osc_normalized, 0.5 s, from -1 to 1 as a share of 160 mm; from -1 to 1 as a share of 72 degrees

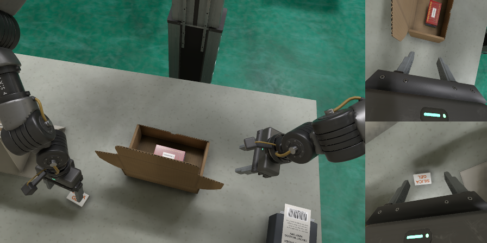R 618 -244 78, 31 -5 -95, -16 -99 0, 88. L 443 233 196, -1 -44 -90, -100 2 0, 58. Base. Camera 721 106 943, -42 -7 -90, -22 97 3

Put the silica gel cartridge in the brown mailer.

[0.010, 0.090, -0.327, 0.000, 0.000, 0.000, -0.60, 0.000, 0.000, 0.000, 0.000, 0.000, 0.000, -0.06, 0.000, 0.000, 0.000]
